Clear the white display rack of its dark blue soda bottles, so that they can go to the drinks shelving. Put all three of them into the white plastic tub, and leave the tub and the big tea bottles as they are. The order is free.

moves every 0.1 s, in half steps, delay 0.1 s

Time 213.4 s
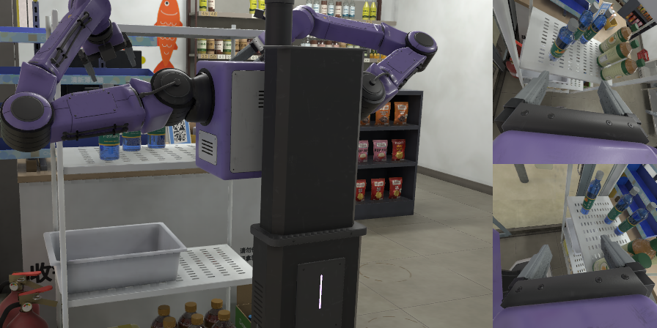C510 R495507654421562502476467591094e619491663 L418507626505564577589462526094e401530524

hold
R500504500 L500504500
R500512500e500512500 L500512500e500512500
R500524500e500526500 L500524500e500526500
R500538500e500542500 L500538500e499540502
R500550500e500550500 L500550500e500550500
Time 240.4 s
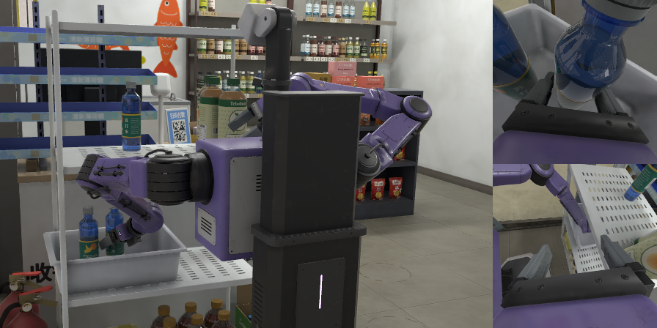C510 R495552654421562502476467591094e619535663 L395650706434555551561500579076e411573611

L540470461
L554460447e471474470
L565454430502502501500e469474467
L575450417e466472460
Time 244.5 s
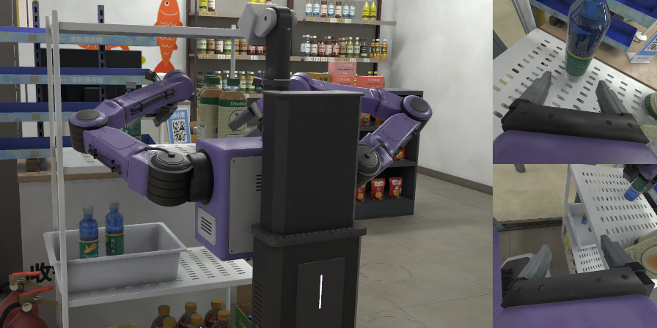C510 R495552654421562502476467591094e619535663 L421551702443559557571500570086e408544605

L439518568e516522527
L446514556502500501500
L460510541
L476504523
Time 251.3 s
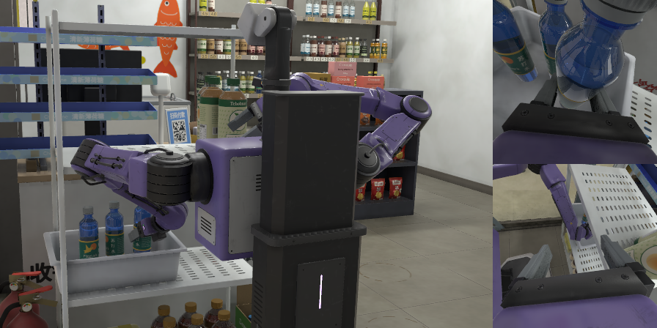C510 R494552654421562502476467591094e619535663 L419642699442553561573500569058e409564610

L488534519498486496500
L494526510498492499500
L498516503
hold
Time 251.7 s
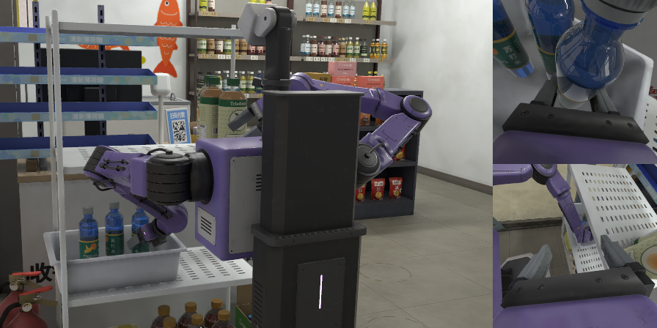C510 R495552654421562502476467591094e619535663 L417649703438556554565500576058e415569615

hold
hold
hold
L500498500
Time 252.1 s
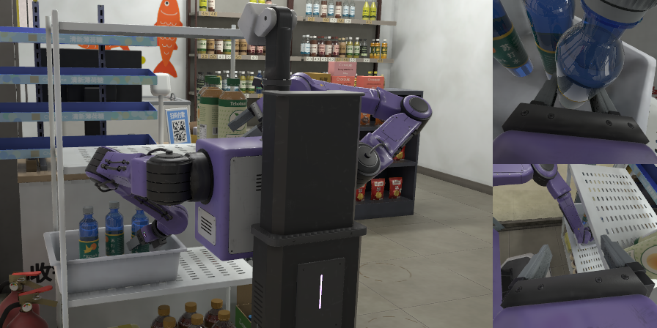C510 R495552654421562502476467591094e620535663 L417650703437556554565500576058e415569616

hold
hold
hold
L500500500500500500518
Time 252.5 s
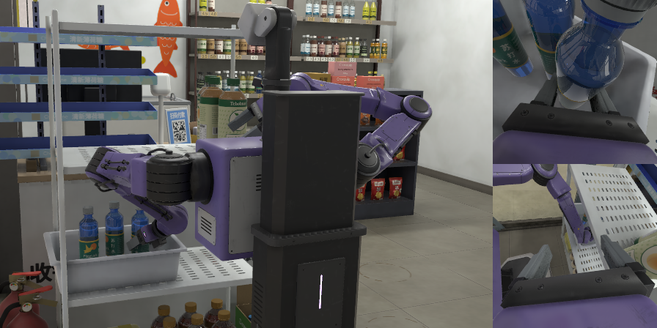C510 R495552654421562502476467591094e620535663 L417650703438557554565500576058e415569616

hold
hold
hold
L506496494
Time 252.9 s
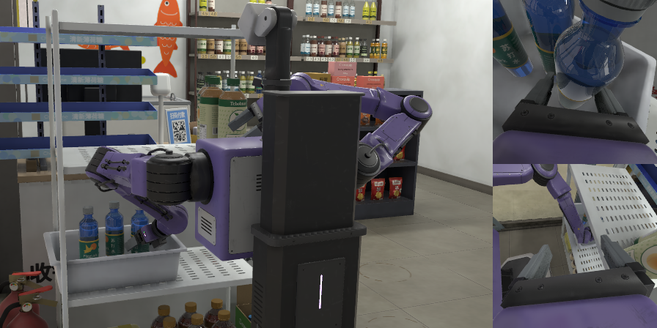C510 R495552654421562502476467591094e620535663 L417650703438557554565500576076e415569616

L518484483
L532468468502500501500
L545452450502502501500e477470481
Re500500500 L555440438502506501500e474464477
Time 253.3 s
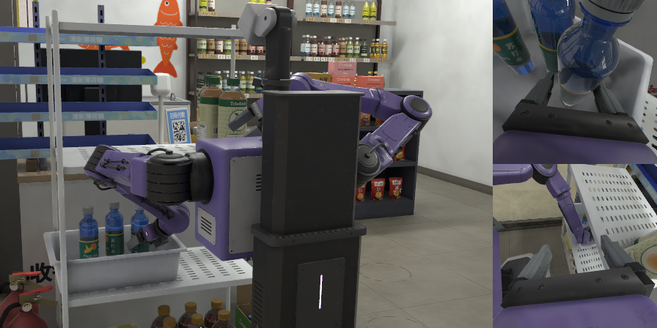C510 R495552654421562502476467591094e620535663 L419647701438556554565500576076e414567615

L562432426501506503500e474458474
L571426419502506504500e479460477
L578428416502506504500e488462485
L582430417e495468492
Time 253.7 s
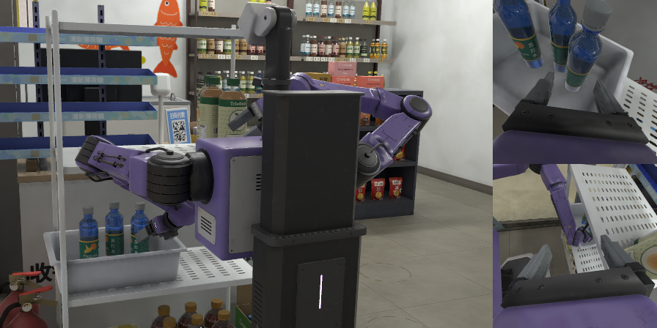C510 R495552654421562502476467591094e620535663 L429636689439555557568500573076e410560611

L587436420e510472506
L590444426498498499500
L587456439498494499500
L580468451497492498500e547476541
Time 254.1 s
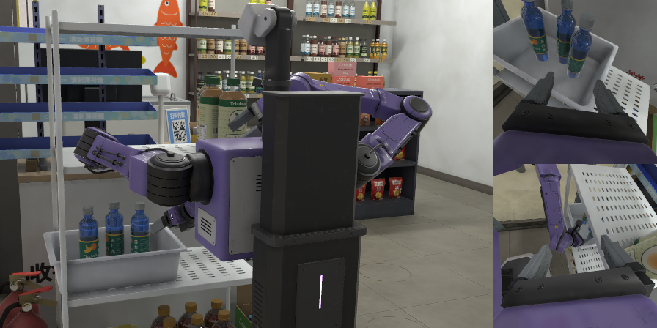C510 R495552654421562502476467591094e619535663 L444625675440554558569499572076e411555611

L570480463497490498500e554482543
L552488476497492498500e547486534
L531496488e530492521
L512498496e514496508
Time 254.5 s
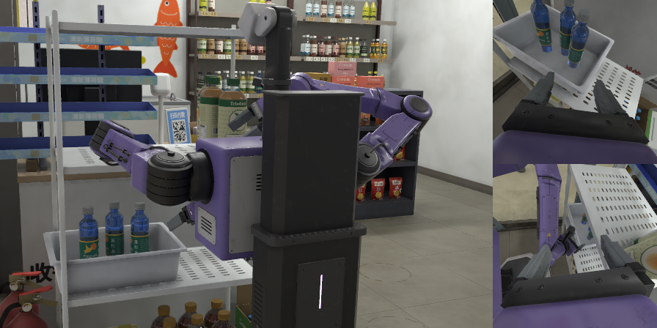C510 R495552654421562502476467591094e620535663 L457621668438556555566500575076e419551618

Le503500502
hold
hold
hold
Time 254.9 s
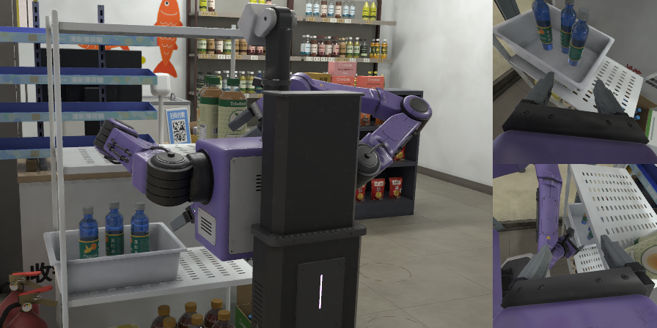C510 R495552654421562502476467591094e619535663 L458621667437556554565500576076e420551619

hold
L499500502
hold
hold
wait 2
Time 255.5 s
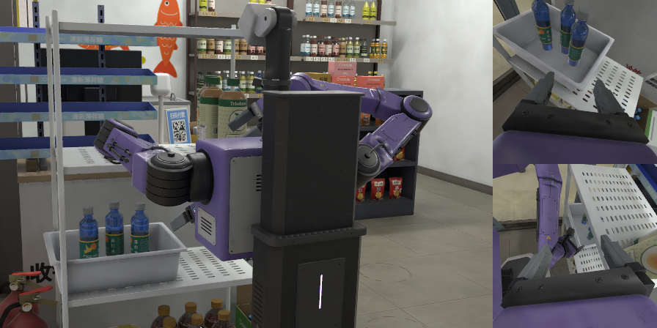C510 R495552654421562502476467591094e619535663 L458621667437556554565500576076e420551619

hold
hold
hold
hold
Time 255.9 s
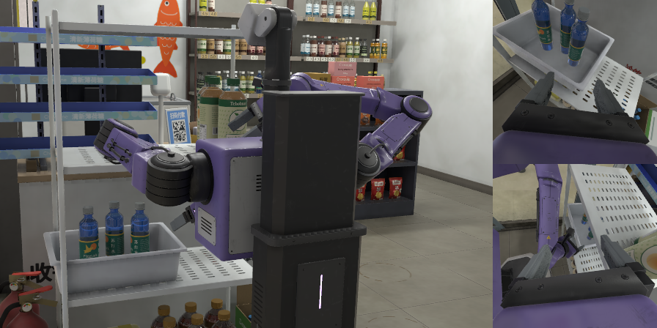C510 R495552654421562502476467591094e619535663 L458621667437556554565500576076e420551619

hold
hold
hold
hold
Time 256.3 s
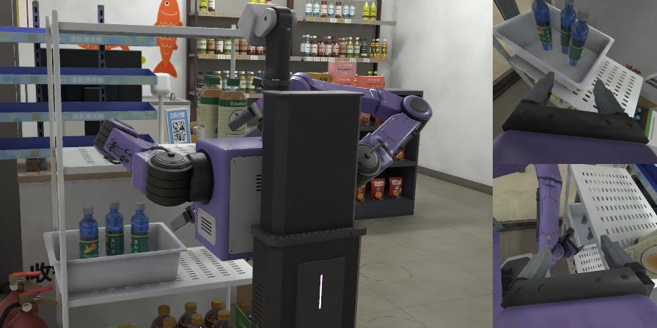C510 R495552654421562502476467591094e619535663 L458621667437556554565500576076e420551619

done
